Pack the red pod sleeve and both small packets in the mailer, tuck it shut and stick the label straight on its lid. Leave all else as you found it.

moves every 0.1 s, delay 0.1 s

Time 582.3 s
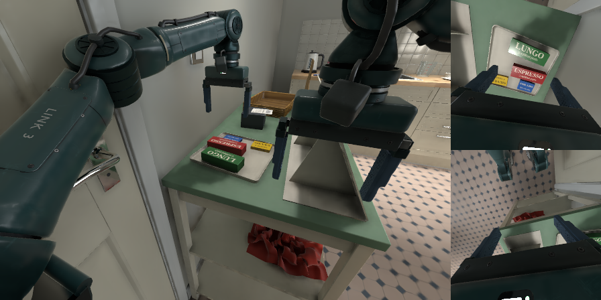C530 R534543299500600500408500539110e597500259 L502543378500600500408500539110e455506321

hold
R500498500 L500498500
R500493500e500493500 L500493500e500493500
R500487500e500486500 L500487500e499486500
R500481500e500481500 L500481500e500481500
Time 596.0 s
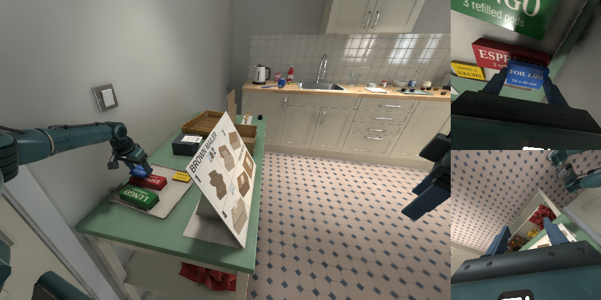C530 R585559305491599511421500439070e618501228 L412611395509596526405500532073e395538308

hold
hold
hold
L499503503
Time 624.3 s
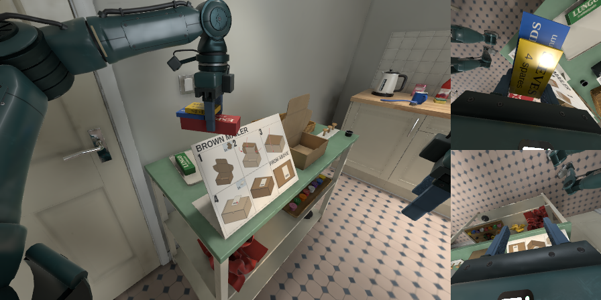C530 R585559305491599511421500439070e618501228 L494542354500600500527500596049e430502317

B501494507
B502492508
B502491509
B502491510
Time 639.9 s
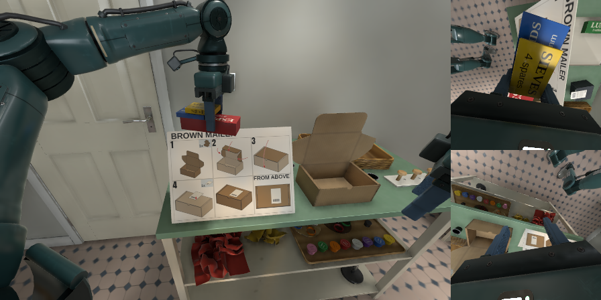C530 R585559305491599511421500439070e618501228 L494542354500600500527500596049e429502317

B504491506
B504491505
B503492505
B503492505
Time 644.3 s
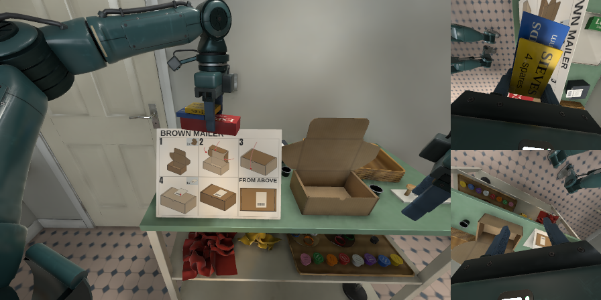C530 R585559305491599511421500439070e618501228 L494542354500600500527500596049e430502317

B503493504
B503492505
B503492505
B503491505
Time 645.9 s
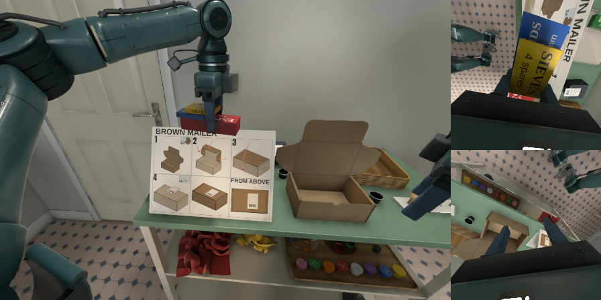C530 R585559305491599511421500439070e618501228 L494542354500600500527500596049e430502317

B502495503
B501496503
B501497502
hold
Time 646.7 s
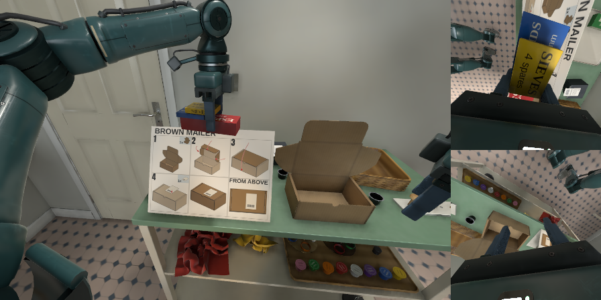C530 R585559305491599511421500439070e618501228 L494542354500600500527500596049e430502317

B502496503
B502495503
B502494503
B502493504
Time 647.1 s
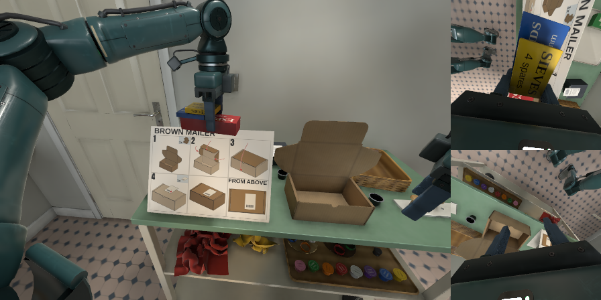C530 R585559305491599511421500439070e618501228 L494542354500600500527500596049e430502317

B503492505
B504492505
B504492505
B504491506
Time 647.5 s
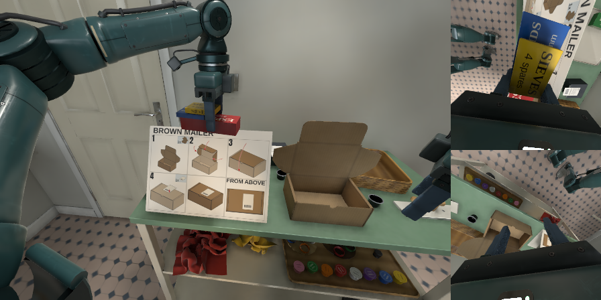C530 R585559305491599511421500439070e618501228 L494542354500600500527500596049e430502317

B504490506
B504490506
B503490506
B503491506
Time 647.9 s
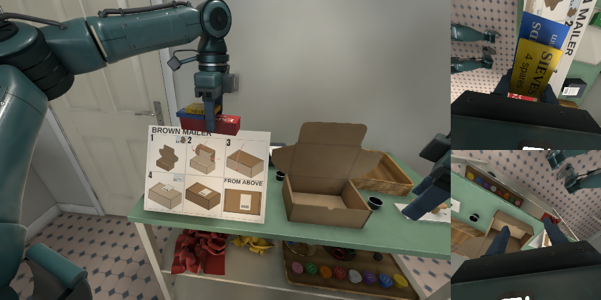C530 R585559305491599511421500439070e618501228 L494542354500600500527500596049e429502317

B504491506
B504491505
B503491505
B503492505
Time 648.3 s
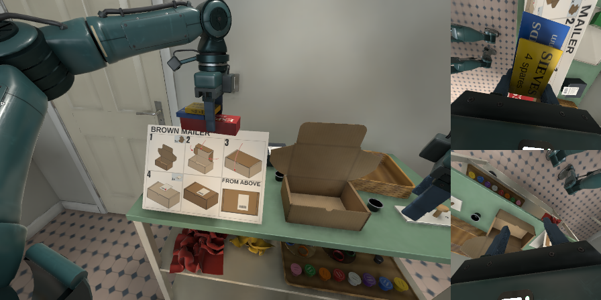C530 R585559305491599511421500439070e618501228 L494542354500600500527500596049e429502317

B503493505
B503494504
B502495503
B501496502
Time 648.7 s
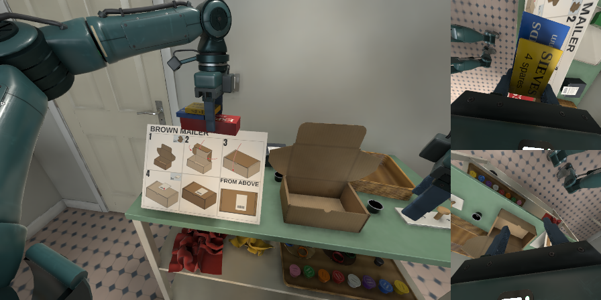C530 R585559305491599511421500439070e618501228 L494542354500600500527500596049e429502317

B501497502
hold
B501499501
hold
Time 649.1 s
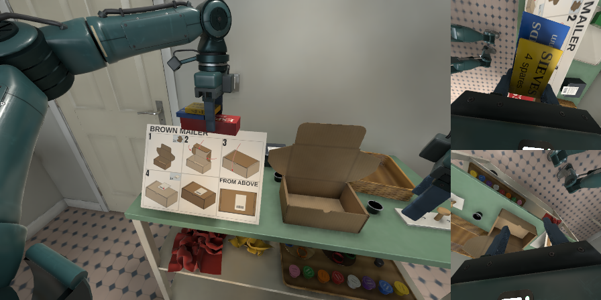C530 R585559305491599511421500439070e618501228 L494542354500600500527500596049e430502317

B501498501
B501497501
B501496502
B502496503
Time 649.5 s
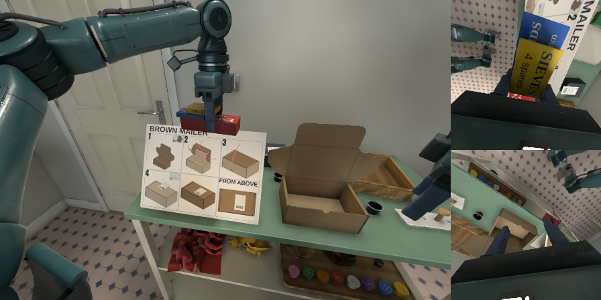C530 R585559305491599511421500439070e618501228 L494542354500600500527500596049e430502317

B502495504
B502493504
B503492504
B504492505
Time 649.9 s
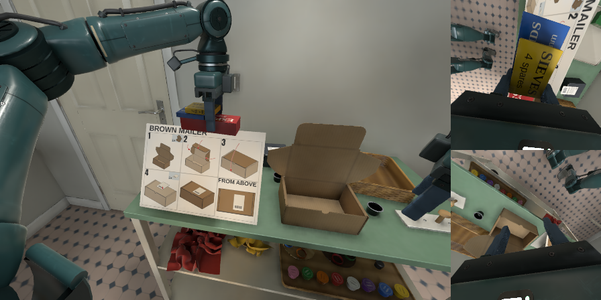C530 R585559305491599511421500439070e618501228 L494542354500600500527500596049e430502317

B504491506
B503491506
B503491506
B504491506
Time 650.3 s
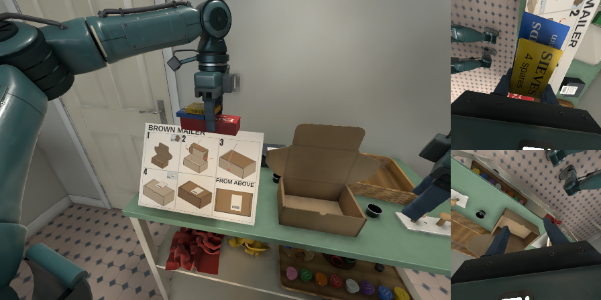C530 R585559305491599511421500439070e618501228 L494542354500600500527500596049e429502317

B504490506
B504490506
B504490505
B504491505
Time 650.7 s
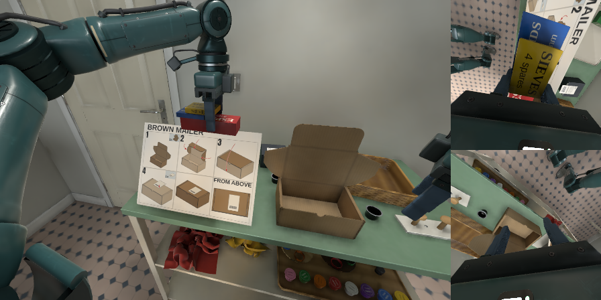C530 R585559305491599511421500439070e618501228 L494542354500600500527500596049e430502317

B503492505
B503492505
B503493505
B503494504
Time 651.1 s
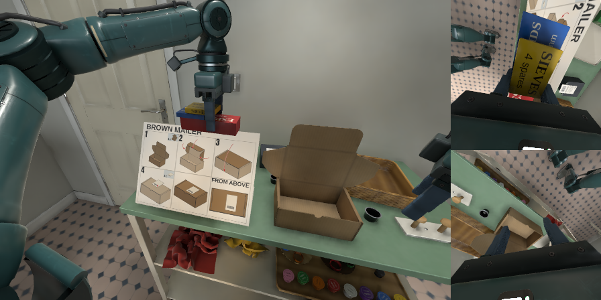C530 R585559305491599511421500439070e618501228 L494542354500600500527500596049e430502317

B502495503
B501496503
B501497502
B501497501
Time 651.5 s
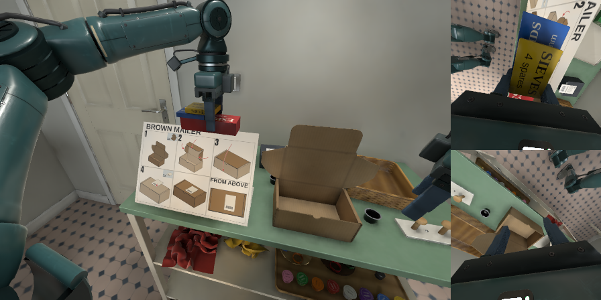C530 R585559305491599511421500439070e618501228 L494542354500600500527500596049e430502317

hold
hold
B501499501
B502497503
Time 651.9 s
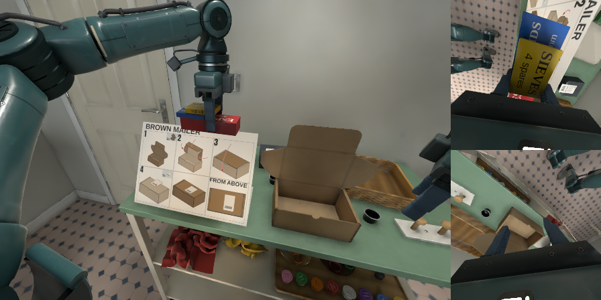C530 R585559305491599511421500439070e618501228 L494542354500600500527500596049e430502317

B502495504
B502493504
B503492504
B504491505
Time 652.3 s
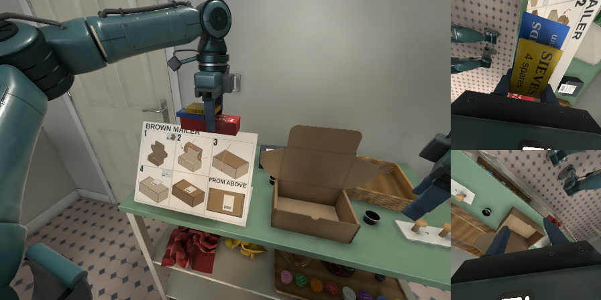C530 R585559305491599511421500439070e618501228 L494542354500600500527500596049e430502317

B504490507
B505488508
B505487508
B505486508
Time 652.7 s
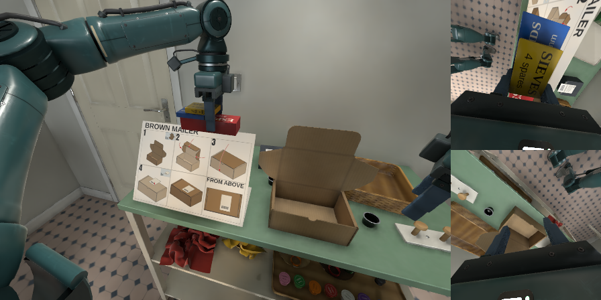C530 R585559305491599511421500439070e618501228 L494542354500600500527500596049e430502317

B506486508
B506485509
B506485510
B506485510
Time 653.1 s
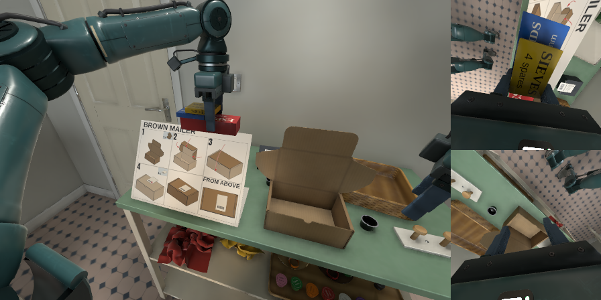C530 R585559305491599511421500439070e618501228 L494542354500600500527500596049e430502317

B507485509
B506484509
B506484510
B506485510
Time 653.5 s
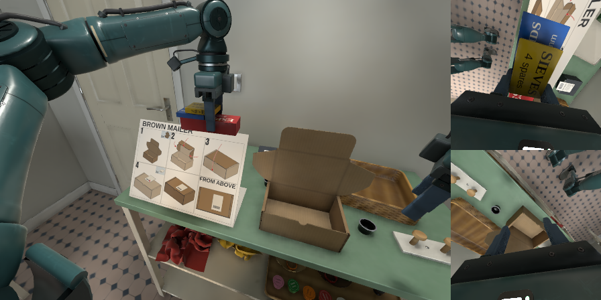C530 R585559305491599511421500439070e618501228 L494542354500600500527500596049e429502317

B506486509
B506486508
B505486508
B505488508
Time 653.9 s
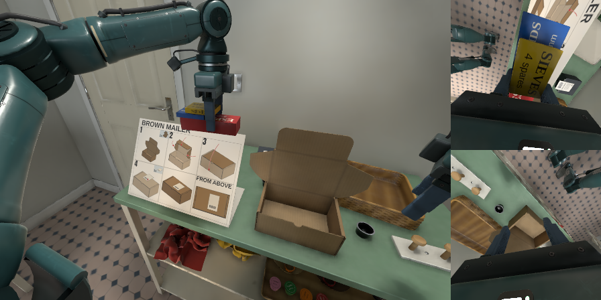C530 R585559305491599511421500439070e618501228 L494542354500600500527500596049e430502317

B505489507
B504490506
B503491505
B503493505
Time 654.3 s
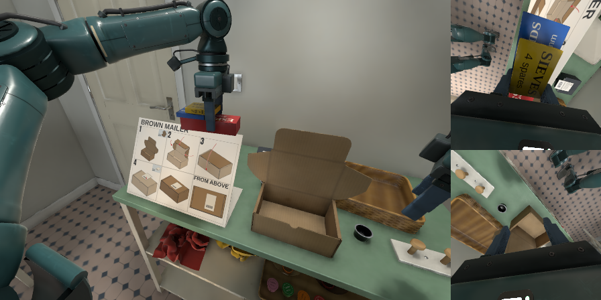C530 R585559305491599511421500439070e618501228 L494542354500600500527500596049e429502317

B502494504
B502496503
B501497501
hold
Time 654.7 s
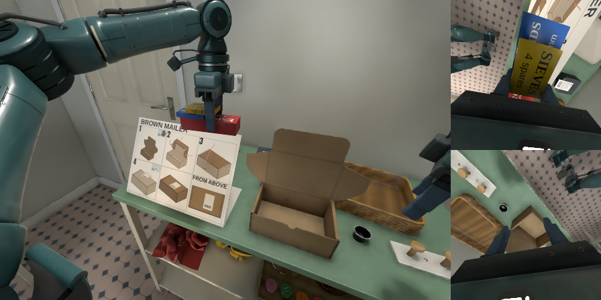C530 R585559305491599511421500439070e618501228 L494542354500600500527500596049e430502317

hold
hold
hold
hold
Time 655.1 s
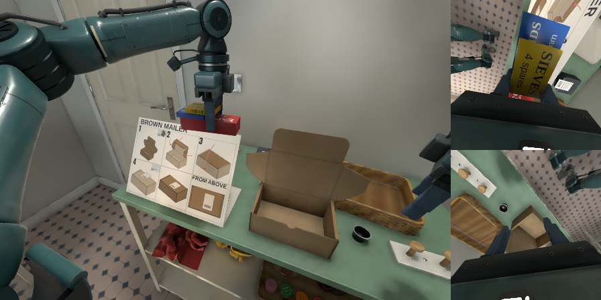C530 R585559305491599511421500439070e618501228 L494542354500600500527500596049e430502317

R502503503502498502462 L508501497
R504506506504495505500 L517502494
R508512511506492508500 L531503490
R511516515509489512500 L543504486e531495503
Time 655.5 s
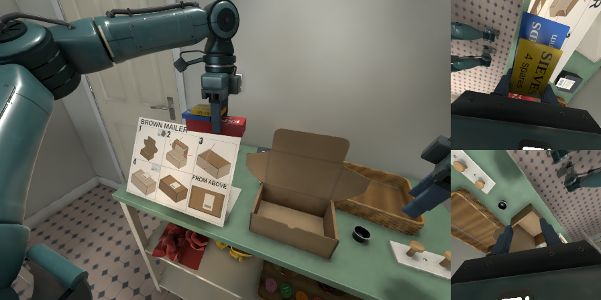C530 R587562307484597516425498433047e621505227 L501543351500600500527500596049e435502318

R512518518511487514500 L550505483e538494502
R513518518512486514500 L551505482e541496500
R512518518512486514500 L551507483e542499499
R513518518512487514500 L549510484e542502498
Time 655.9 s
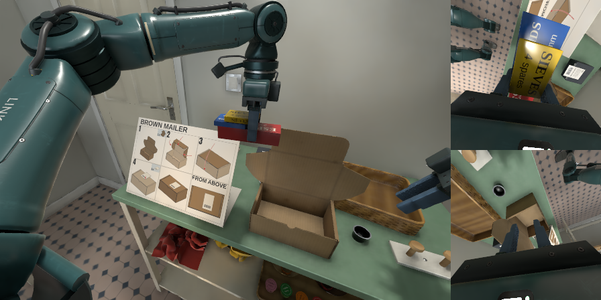C530 R592570315459588525442496419032e626518227 L523545343499600500527500596049e453500318

R513516519511487513500 L546516486500502500500e539505498
R512514519509488511500 L542522488500503499500e536510499
R511511521507491509500 L537531491500504499500e531515500
R512508523506494507500 L532538494500506499500e527518501
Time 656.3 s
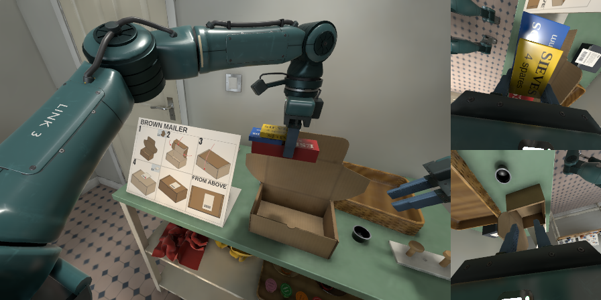C530 R597577324440575527457498410032e627528233 L542555338500600500530500595049e469504318

R512503525504496504500e492515526 L528543496500506500500
R511501526502498501500e489513528 L524546497501505500500
R510500525e487510528 L518546499500505499500
R509499522e486508525 L512546502500504499500
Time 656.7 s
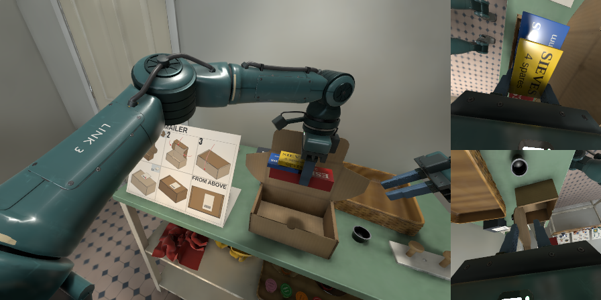C530 R602578335436572527461500408032e622534246 L552575336500600500538500592049e479514319

R506499516e489506519 L508543503
R503500509 L504540504
L502530503
L501520502
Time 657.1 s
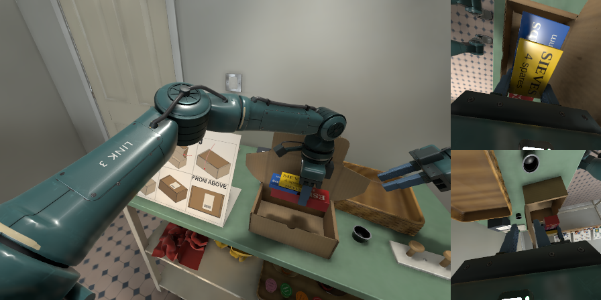C530 R604578339436572527461500408032e619536251 L555592338500600500540500592049e482524320

L500508501
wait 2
L500500500
hold
L500500500
hold
L501500500
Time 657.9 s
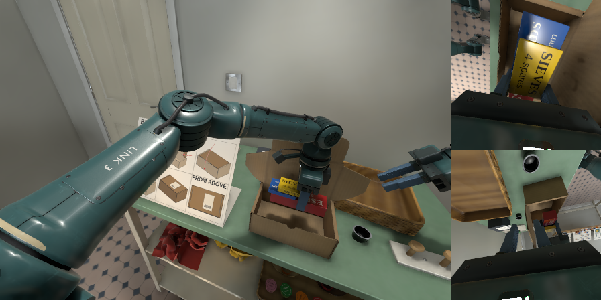C530 R604578339436572528460500408032e619536251 L555594338500600500540500592049e482525320

hold
hold
hold
L499506500
L499514500
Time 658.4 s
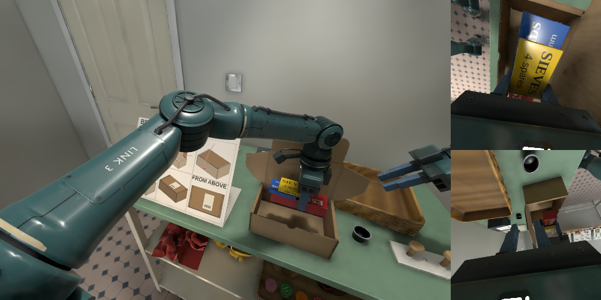C530 R604578339436572528460500408032e619536251 L555595338500600500540500592049e483526320

L499526500
L500536501e505516500
L500541500
L499540500
